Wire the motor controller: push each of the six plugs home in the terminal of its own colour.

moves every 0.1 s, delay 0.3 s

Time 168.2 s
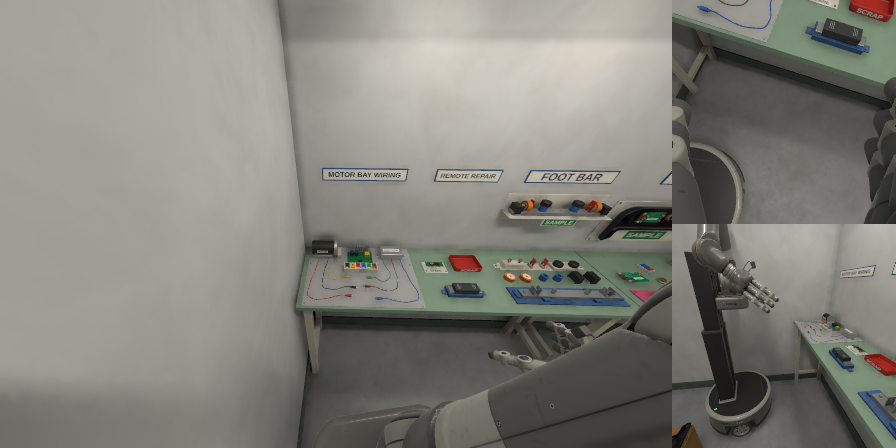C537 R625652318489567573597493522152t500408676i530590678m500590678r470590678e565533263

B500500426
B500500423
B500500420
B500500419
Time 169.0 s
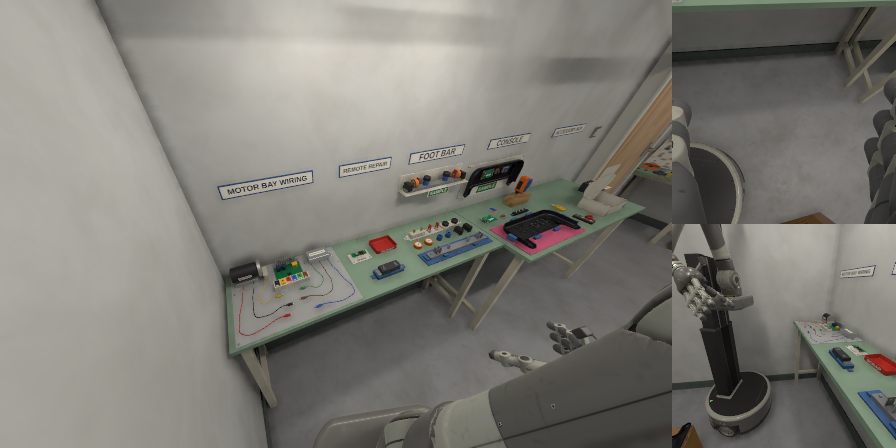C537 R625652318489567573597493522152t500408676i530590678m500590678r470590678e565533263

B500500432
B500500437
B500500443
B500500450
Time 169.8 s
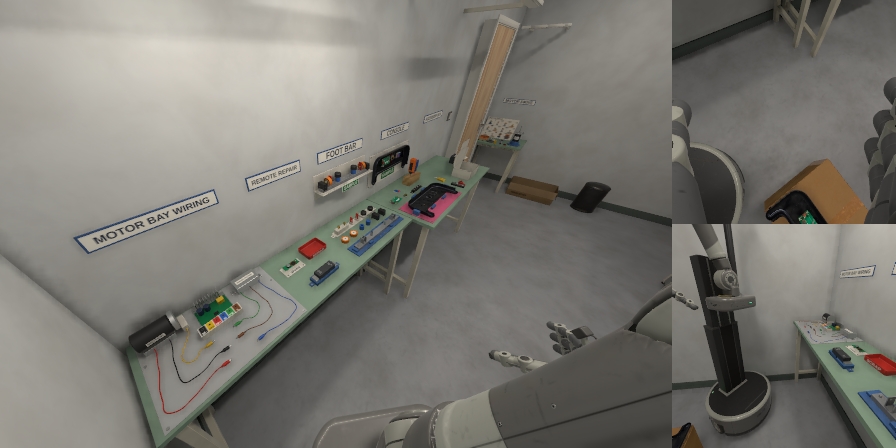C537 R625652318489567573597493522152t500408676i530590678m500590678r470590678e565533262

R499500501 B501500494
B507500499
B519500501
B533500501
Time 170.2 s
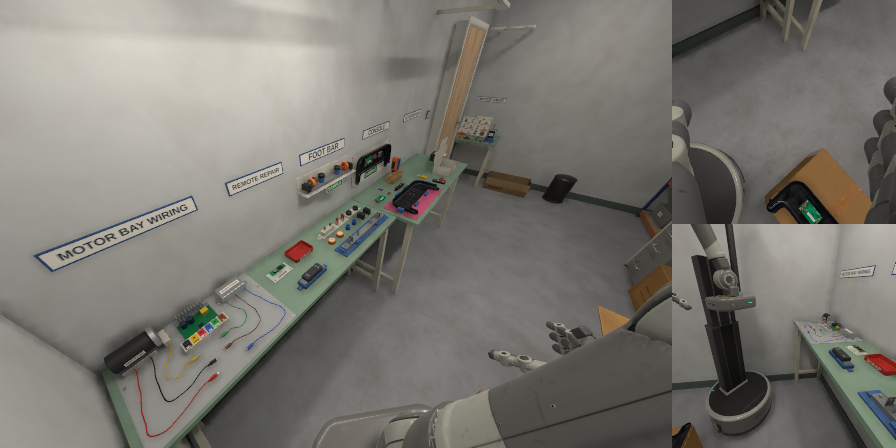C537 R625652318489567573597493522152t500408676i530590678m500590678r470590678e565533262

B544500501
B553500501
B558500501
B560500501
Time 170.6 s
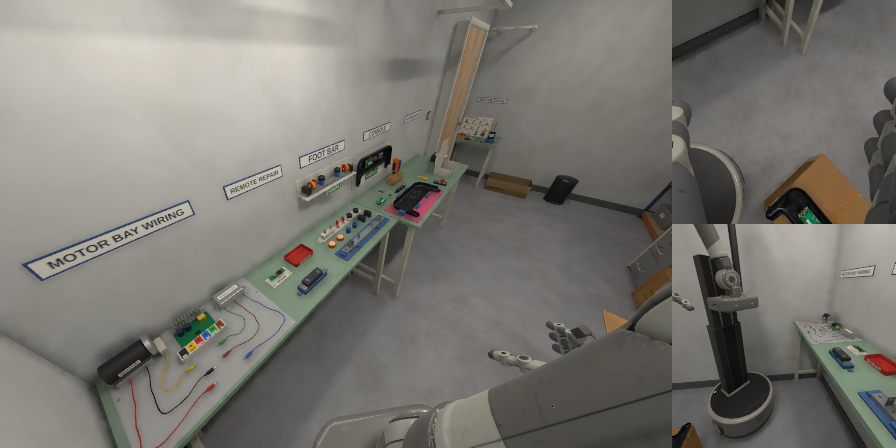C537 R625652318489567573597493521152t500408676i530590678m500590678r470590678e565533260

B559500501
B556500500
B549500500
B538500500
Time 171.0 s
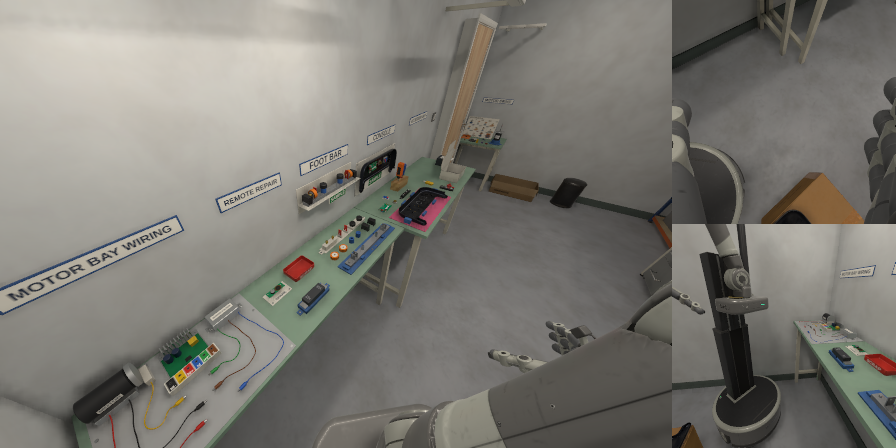C537 R625652318489567573597493522152t500408676i530590678m500590678r470590678e565533259

B526500501
B513500500
B504500503
B501500510
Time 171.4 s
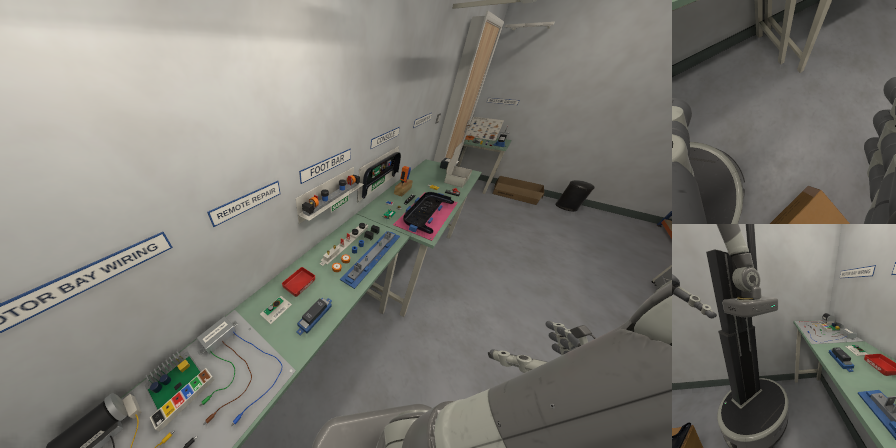C537 R625652318489568573597493522152t500408676i530590678m500590678r470590678e565533260

B502500520
B504500530
R499500502 B506500538
B508500546
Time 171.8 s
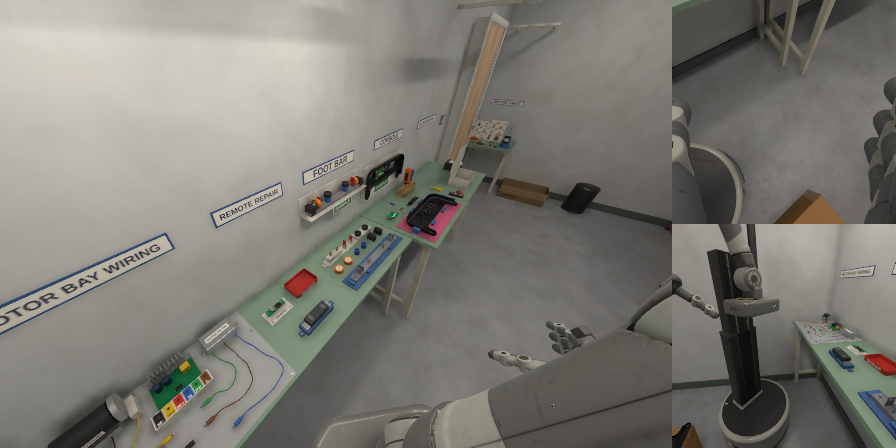C537 R625652318489567573597493521152t500408676i530590678m500590678r470590678e565533262

B509500554
B510501561
B511501566
B511501570
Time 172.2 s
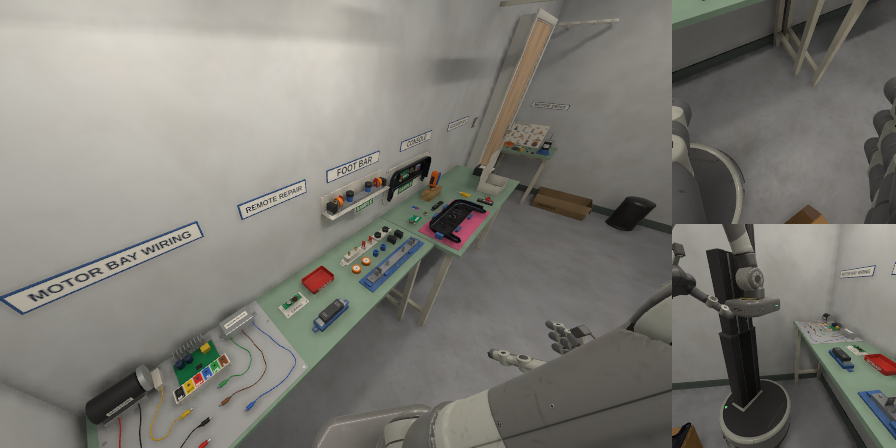C537 R625652318489567573597493522152t500408676i530590678m500590678r470590678e565533261

B512501575
B513501578
R499500501 B513501579
B513501580
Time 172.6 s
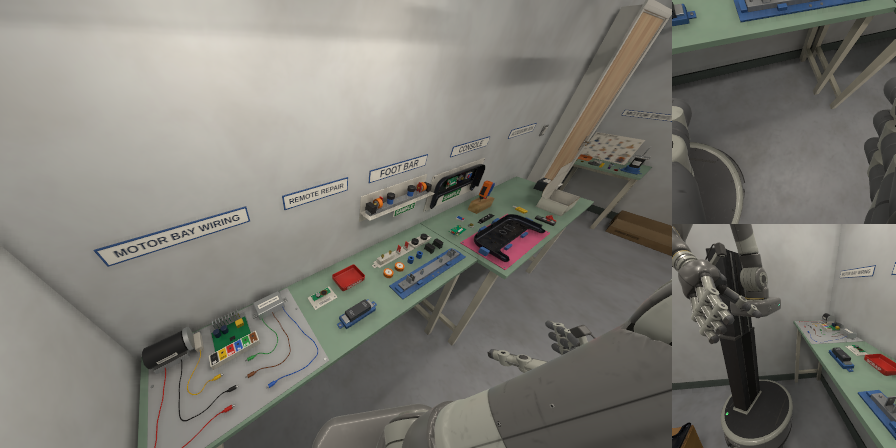C537 R625652318489567573597493522152t500408676i530590678m500590678r470590678e565533261

B513501580
B512501577
B512501575
B511501571
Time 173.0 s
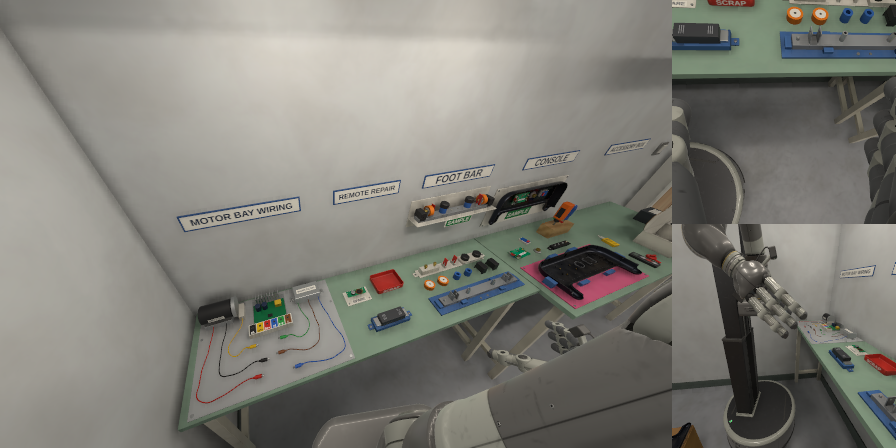C537 R625652319489567573597493522152t500408676i530590678m500590678r470590678e565533261

B511501566
B510501560
B509501554
B507501546
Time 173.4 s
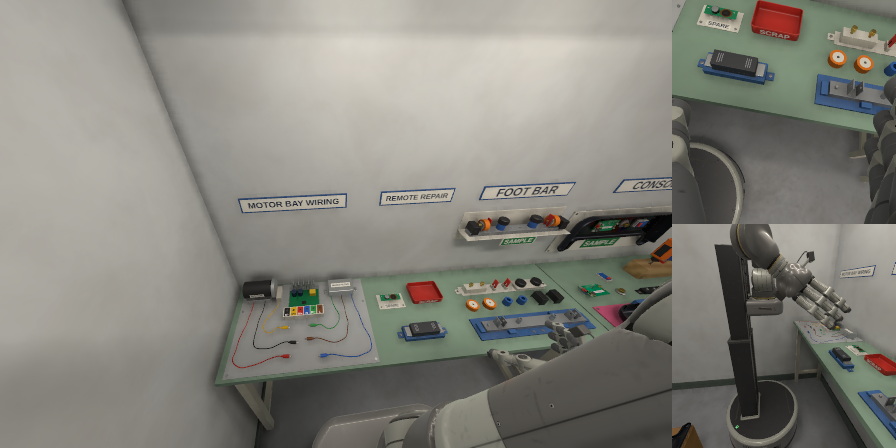C537 R625652319489567573597493522152t500408676i530590678m500590678r470590678e565533261

R501499499 B506501538
B505501529
R500500499 B503501520
B501501511
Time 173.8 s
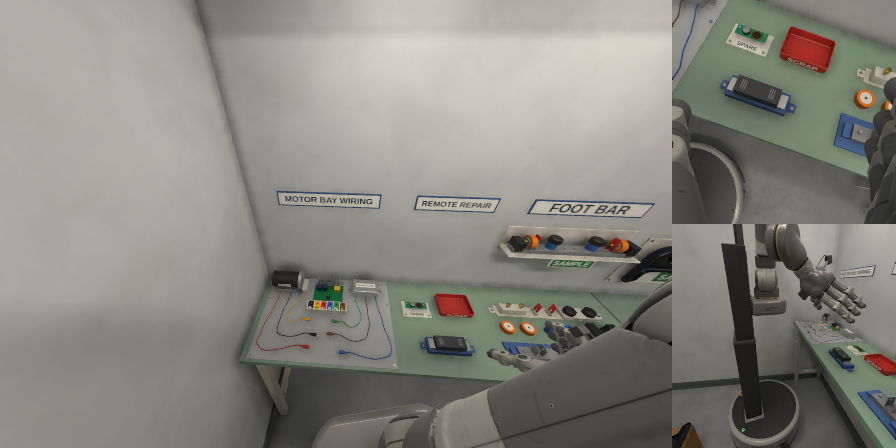C537 R625652319489567573597493522152t500408676i530590678m500590678r470590678e565533261

R501500498
hold
hold
hold
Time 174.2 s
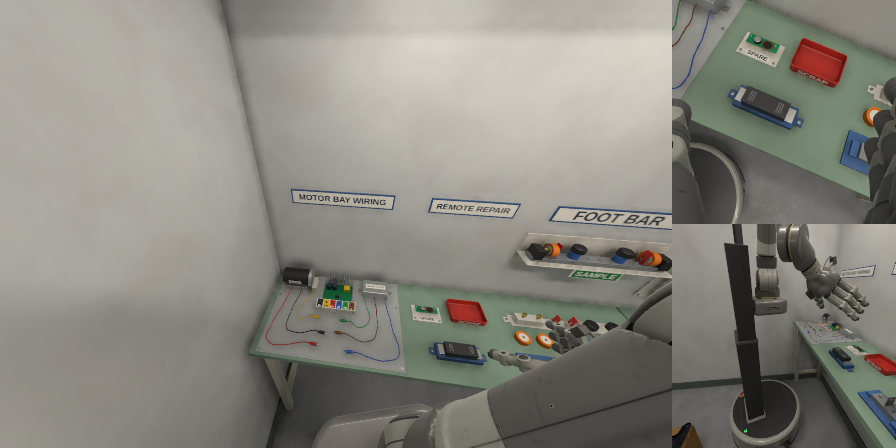C537 R625652318489567573597493522152t500408676i530590678m500590678r470590678e565533262

Ri500502499r500502499 B500500500
Ri500510495r500510495
Ri500520490r500520490
Ri500523487r500523487
Ri500524484r500524484
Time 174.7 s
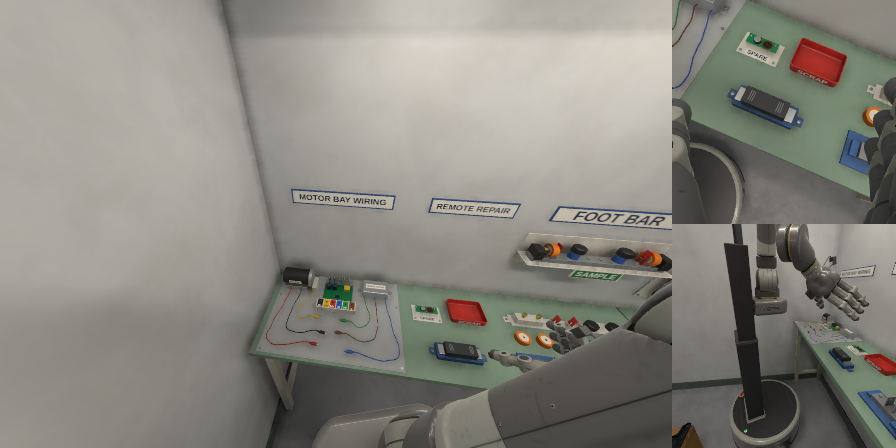C537 R625652318489567573597493522152t500408676i530590678m500590678r470590678e565533262

hold
Ri500511491r500511491
Ri500505496r500505496
hold
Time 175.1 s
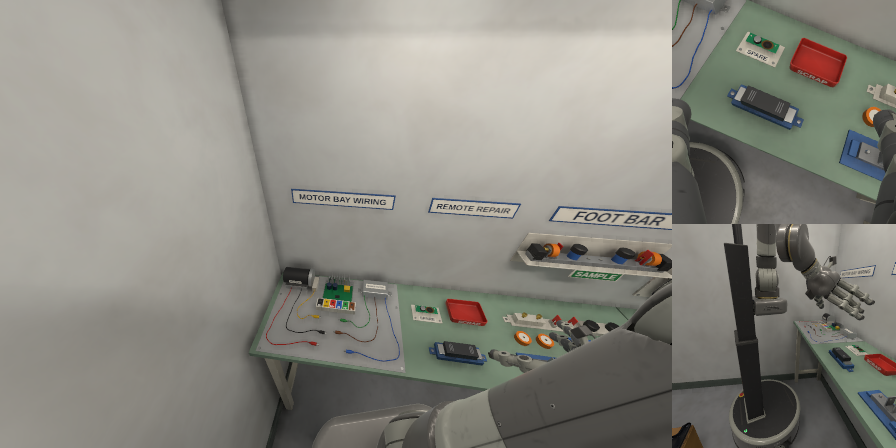C537 R625652318489567573597493522152t500407676i530614665m500590678r470614665e565533262

R497505499498499500500t500508500m500493500
R492515496493495499500t500512500m500488500e501500508
R490518496491494498500t500511500m500489500
R495510499t500509499m500490499
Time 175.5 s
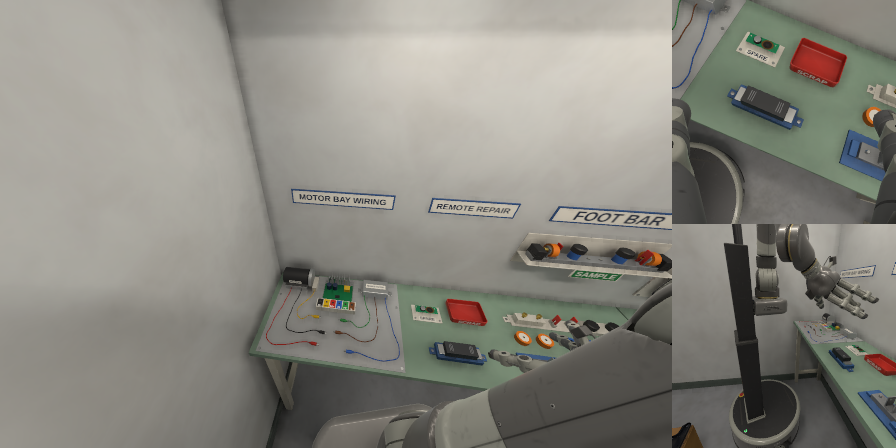C537 R625652318489567573597493522152t500407676i530625656m500590678r470625656e565533262

R499502499t500508499m500490499
Rt500507500m500489500
Rt500507500m500488500
Rt500507500m500488500
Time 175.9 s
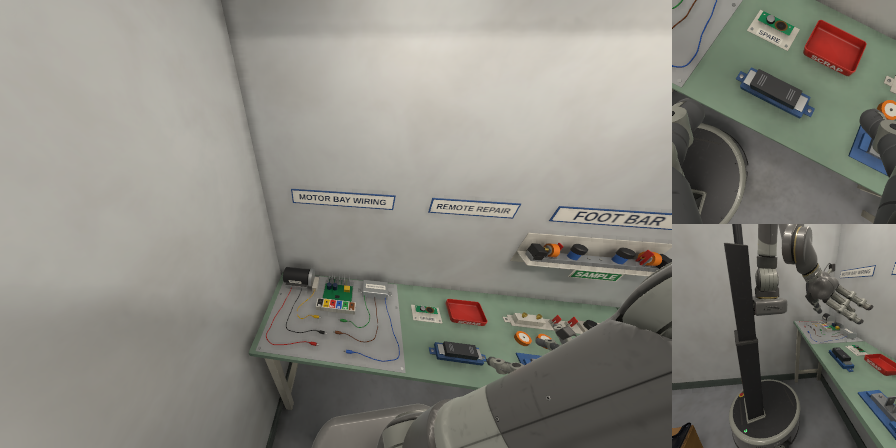C537 R622658317486574566596493528134t500420676i530625657m500577678r470625657e565534264

Rt500507500m500488500
Rt500508499m500488500
Rt500508499m500488500
R499501500499499500500t500509500m500488496
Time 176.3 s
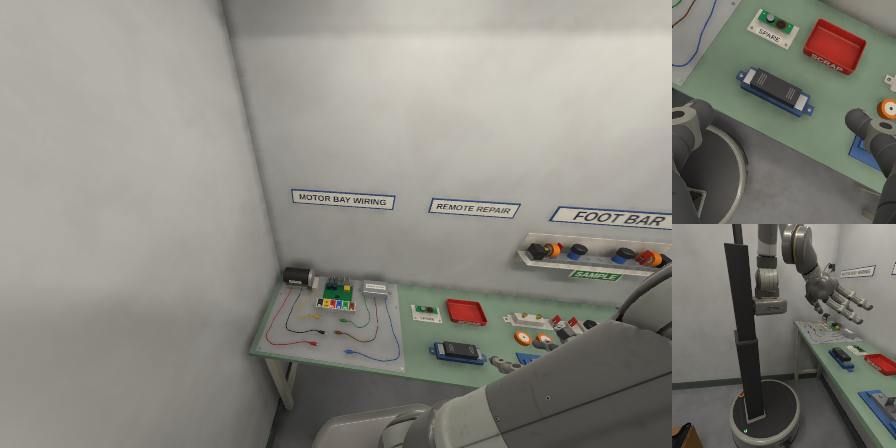C537 R622657317486574566596493528111t500428676i530625657m500563678r470625657e565534264

R498503499498499500500t500509500m500488490
R497505498497499500500t500510500m500487484
R496507497496498499500t500510500m500488486
R496508497496497499500t500510500m500489492
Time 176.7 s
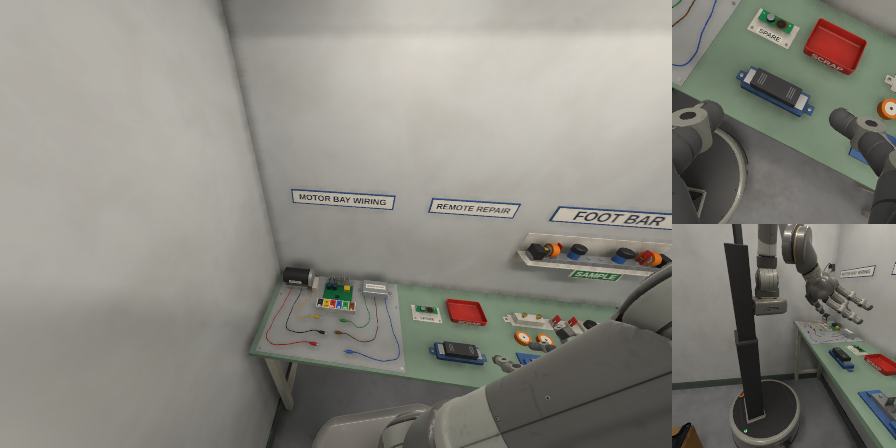C537 R622658317486574565596494528088t500437676i530625657m500548677r470625657e565534265

R496510497495496499500t500511493m500490497
R495512496493495498500t500512488m500489499
R494513494492495497500t500512484m500494499
R494514493492494497500t500512487m500495500
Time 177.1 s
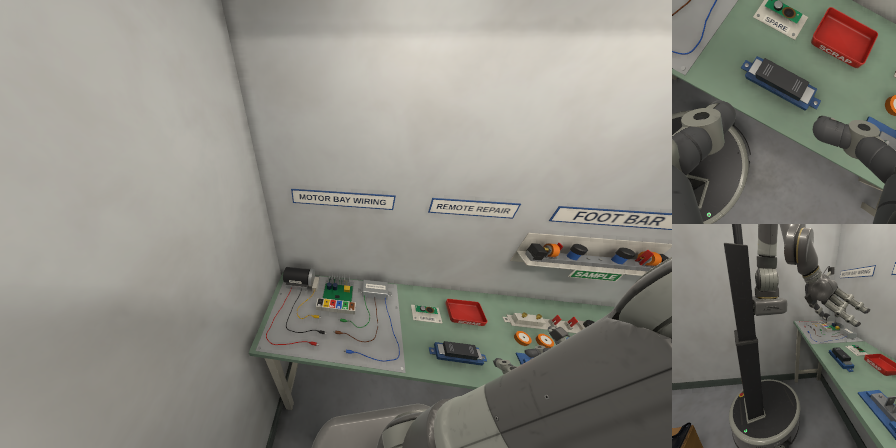C537 R620661315484578561595494531061t500447676i530625657m500532661r470625657e565534265

R495514493492493497500t500510492m500497500e500501509
R496515492491493496500t500507497e499501511
R496516492490492495500t500505500
R496516491489492495500t500505501
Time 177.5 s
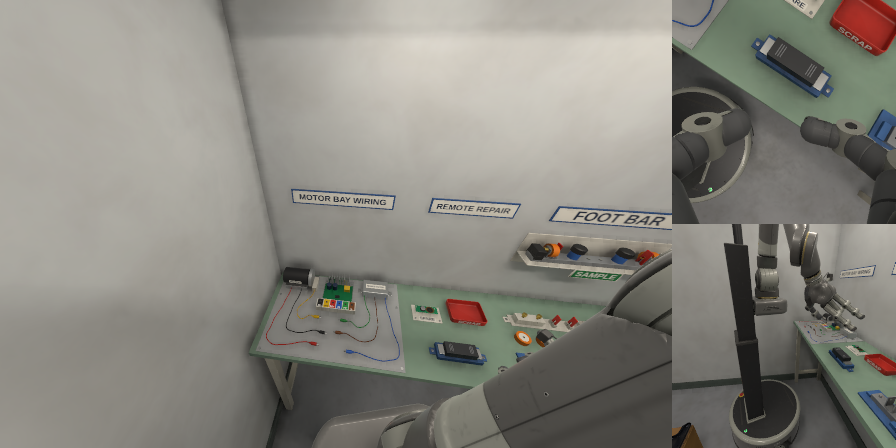C537 R618666313483584551592495540036t500463661i530625657m500523660r470625657e566534267

R498515490489491494500t500507501
R501514491489490493500
R503513492489490492500t500501500m500499500e497500512
R504512493490489491500t500503498i500498502m500493497r500498502e496500513
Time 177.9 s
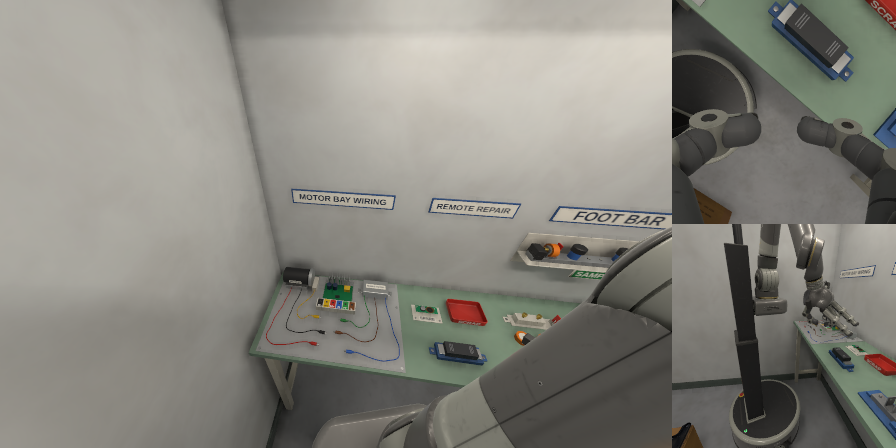C537 R616674309483592536586496551027t500471658i530625657m500521660r470625657e566534271

R506511494490488490500t500502500i500499500m500501500r500499500e496500512
R508510496491487489500t500504498i500498501m500495497r500498501e496500511
R509508499491486489500t500501500i500502498m500504501r500502498e495500512
R510506502492486488500e494500512
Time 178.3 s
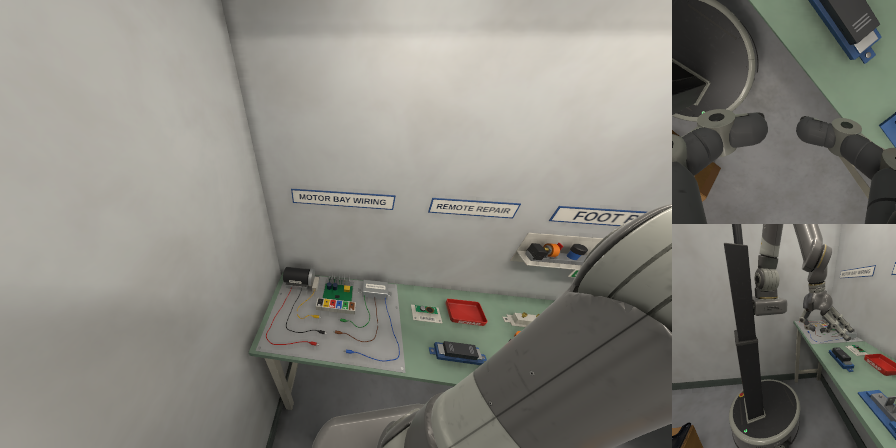C537 R617680305490598519576495564021t500475658i530625657m500519660r470625657e565534275

R512504506493485487500i500505496r500505496
R512503509494484487500i500505496r500505496
R512502513495483488500i500503498r500502498
R510500518497483488500
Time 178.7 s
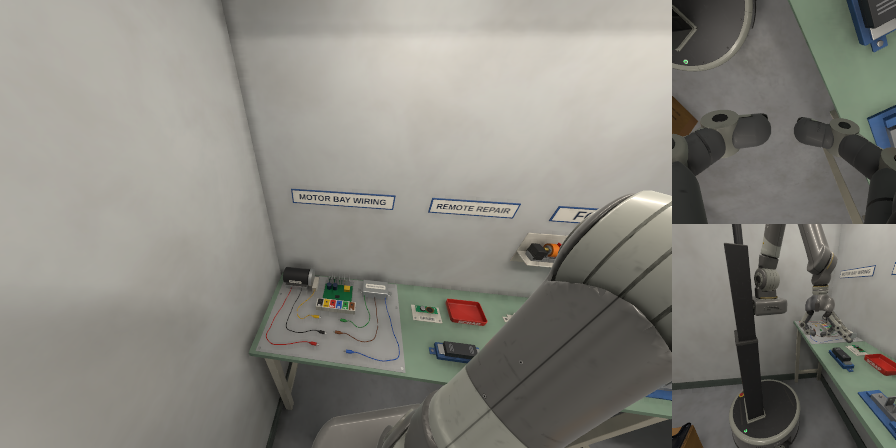C537 R622684303504600506560493579018t500478657i530621660m500519659r470621660e564535280

R509498523498482487500r500501499
R507497527499481487500r500503497
R503497531500481488500
R500497534501480490500r500503497
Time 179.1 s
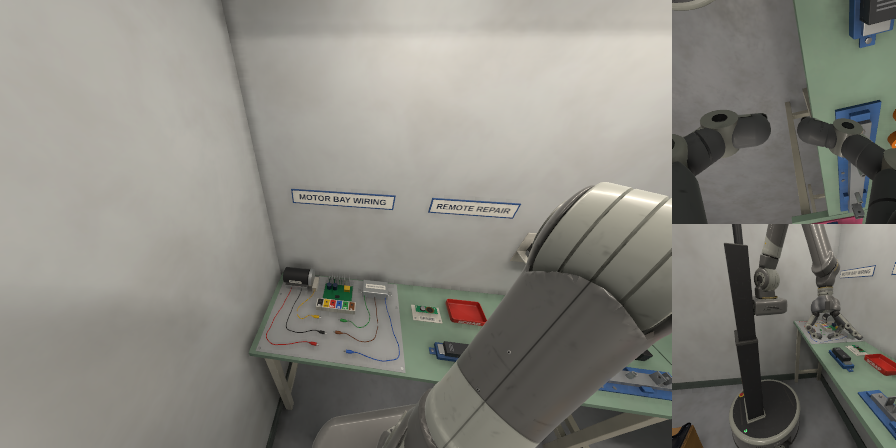C537 R628684309521598502537490593020t500477657i530624657m500521659r470623659e561535285

R496496537502479491500
R491495539504479491500
R485495540504479492500
R480496540504479494500e487501510
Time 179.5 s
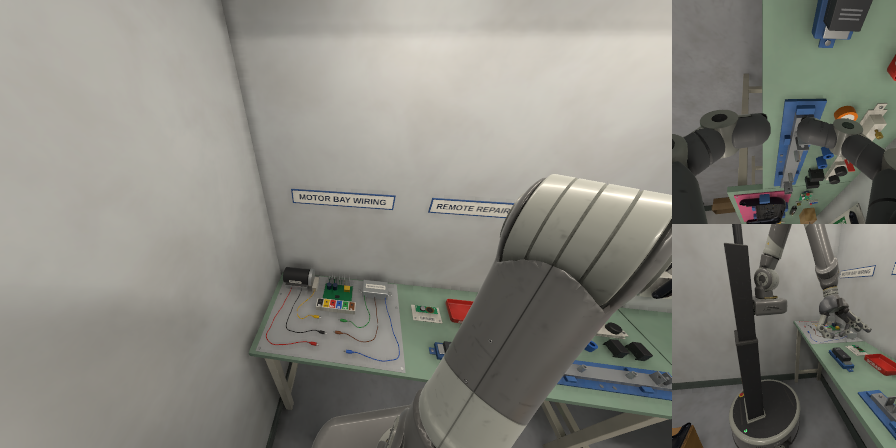C537 R630683323536593511506487599020t500477657i530625657m500521659r470623659e557536291

R476497540505480496500e487501510
R471497539505480497500e487501508
R468497536505480498500e487501507
R464497533505480499500e487501506
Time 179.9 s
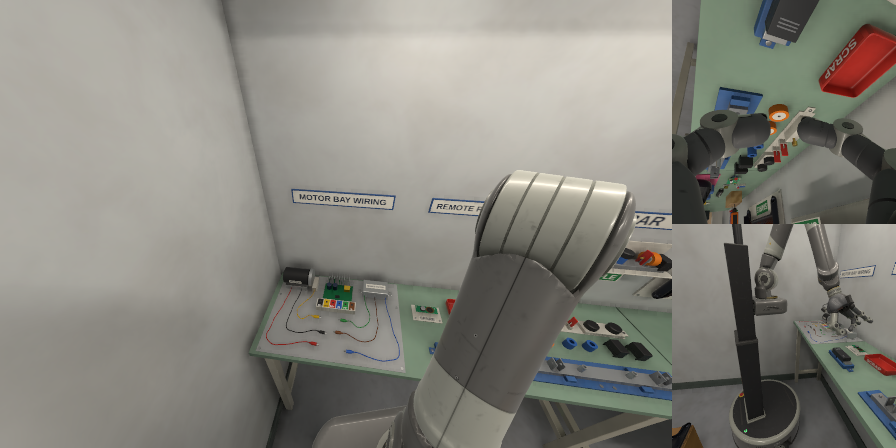C537 R624681341541587528472483595020t500477657i530625657m500521660r470622659e552536296

R461498530505480500500e487501505
R459498526504481501500e487501505
R458498523503482502500e487500505
R457499519503482502500e488501504
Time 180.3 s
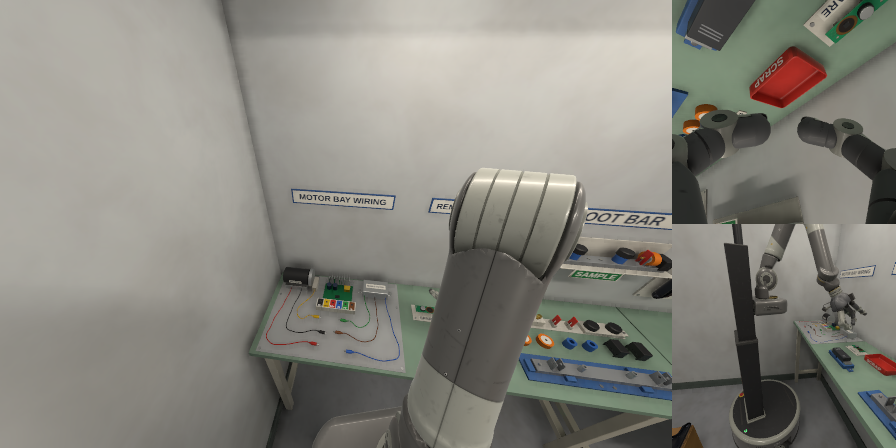C537 R610679358532583545444478580020t500477657i530625657m500521660r470622659e546536299

R456500515503482503500e488501504
R456500512502483504500e488501503
R457500509502484504500e489501502
R459500506501485504500e489501502
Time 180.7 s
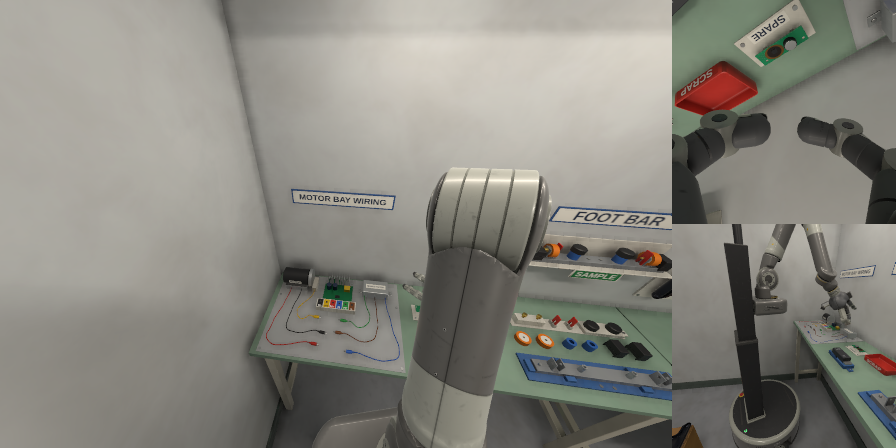C537 R591679368516581556425473560020t500477657i530625657m500521660r470622659e539537301

R461500503501486504500e490500502
R463500500500487504500e490500502
R466500498500488504500e491501501
R468500497500488504500e491500501
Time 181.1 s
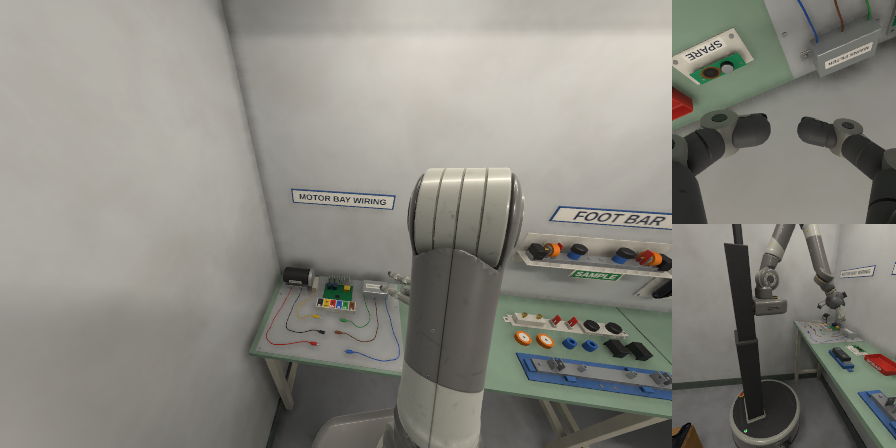C537 R571678373498580560414468540020t500477657i530625657m500521660r470622659e534537302

R470500495499489503500e492501500
R473500495499490503500e493500500
R477500495499492503500e494501501
R480500495499493503500e494501500
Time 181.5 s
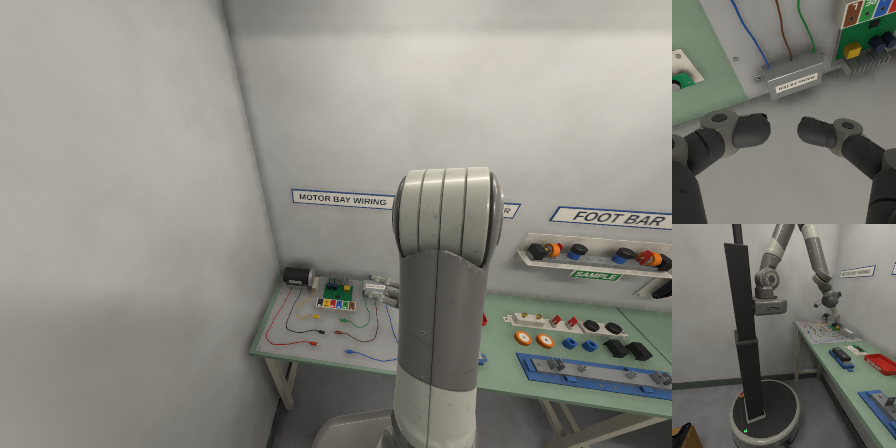C537 R555679372482580558410463523020t500477657i530625657m500521660r470622659e530537302

R483500495499494503500e495501500
R486500495499494502500e496501500
R489500496499496501500e497500501
R493500497499497501500e498500501
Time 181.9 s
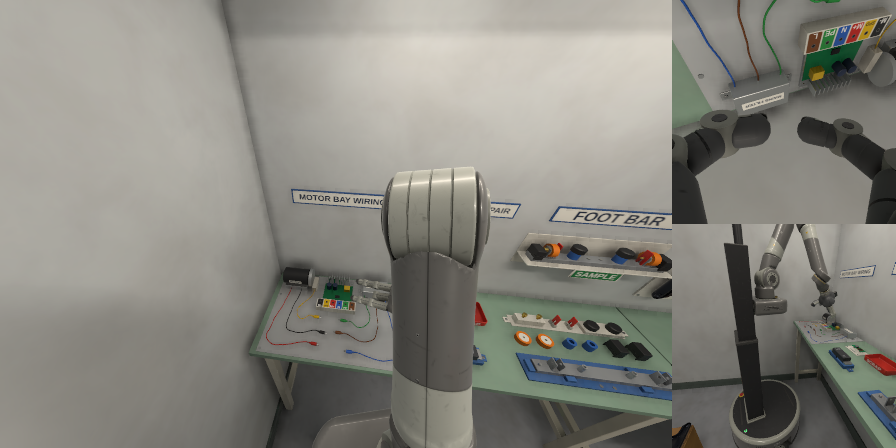C537 R544679370472579554409460512020t500477657i530625657m500521660r470622659e527537302

R496500498
R498500499
hold
hold
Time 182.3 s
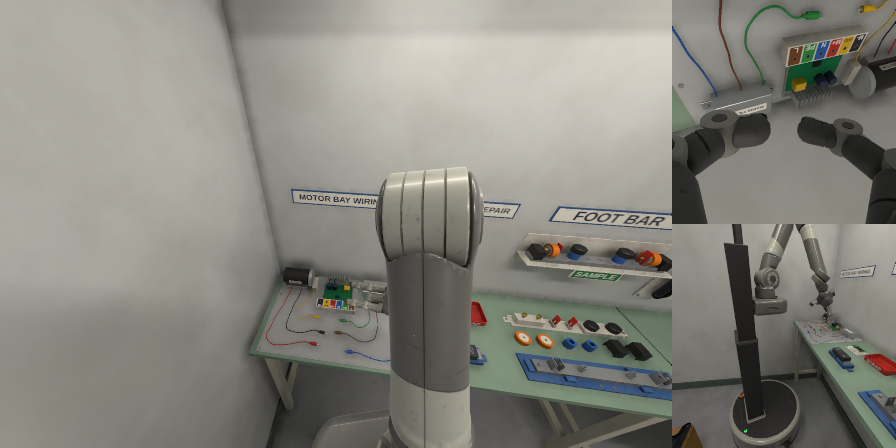C537 R539679368467580551409458506020t500477657i530625657m500521660r470622659e525537302

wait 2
R499501501500499500500
R497503501499497499500
R494504502499495499500
R492506503498494498500e489506509
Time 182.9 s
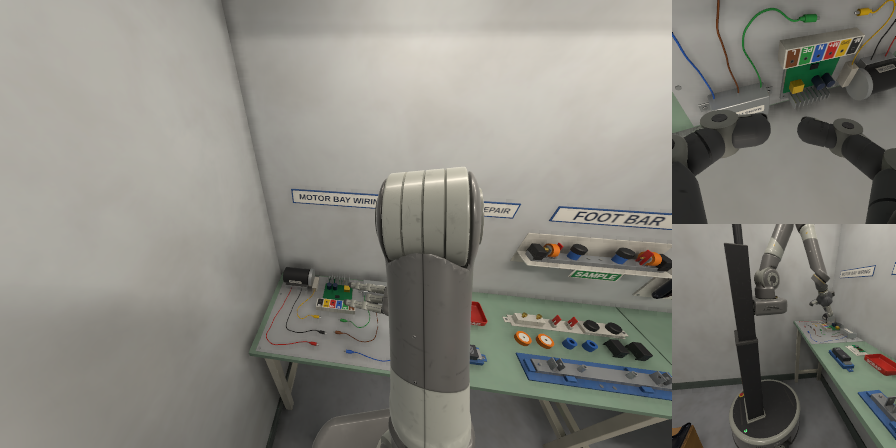C537 R538679368466580550410458506020t500477657i530625657m500521660r470622659e525537302

R490508503498493497500e484508511
R487509504497491496500e483509511
R485510504497489496500e482510512
R484512503496488495500e479512513
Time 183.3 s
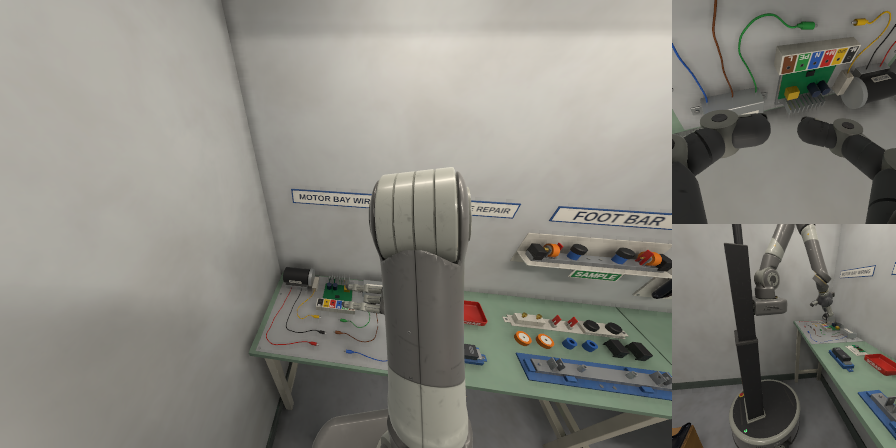C537 R536680368464581546409459501020t500477657i530625657m500521660r470622659e522539304

R483514503495486495500e475514513
R481516502495485494500e472517513
R480517501495484493500e469518511
R480517501495483492500e467519509
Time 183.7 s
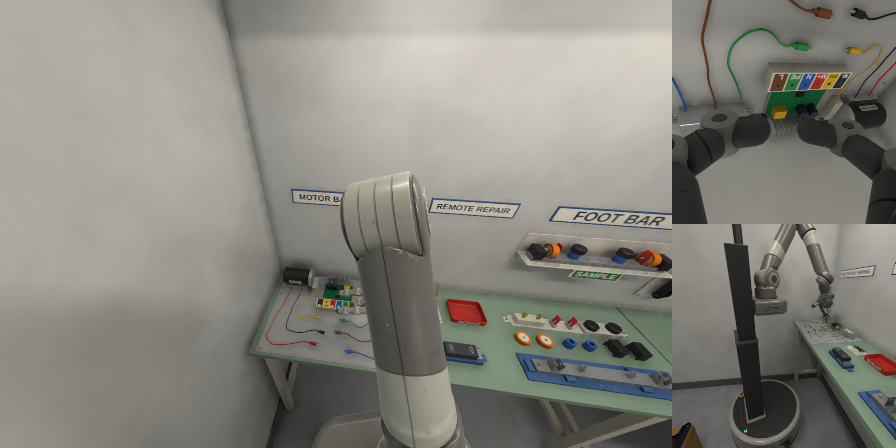C537 R530685370463585536407465488020t500477657i530625657m500521660r470622659e514543310

R480518500494482491500e464522507
R479518499494482491500e462524505
R478519498494481490500e460525502
R480519498494480489500e460527498
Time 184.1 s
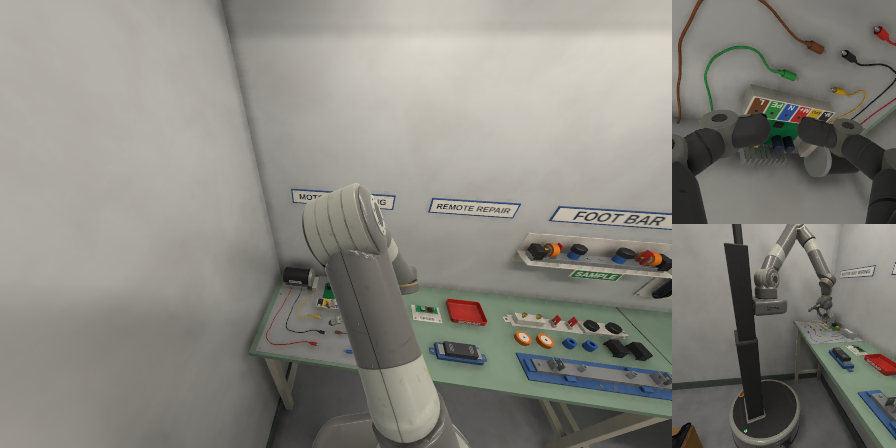C537 R521693370465592520409473467020t500477657i530625657m500521660r470622659e501551315

R481518497494480488500e459529494
R481517497494480488500e459530491
R481516497494480487500e460531488
R483516497495480486500e462532484
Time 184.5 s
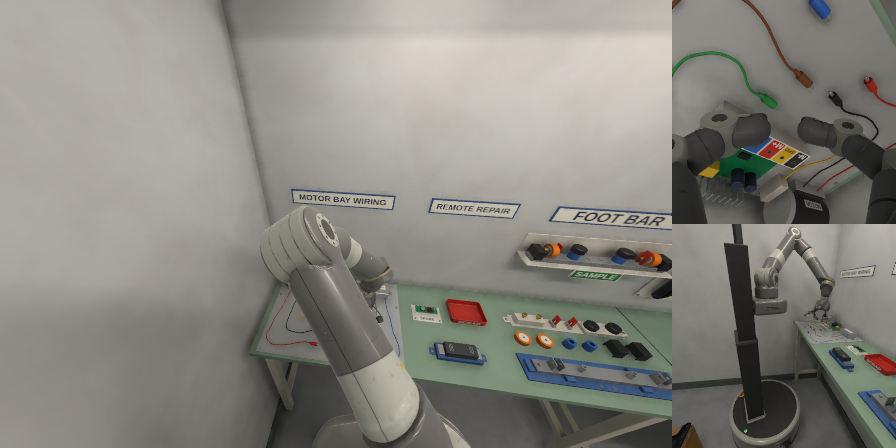C537 R512701369477597502419482444020t500477657i530625657m500521660r470622659e484562316

R484514497495480486500e463533480
R484512497496481486500e466533478
R485511499497482486500e469532477
R485510499497482486500e472532476
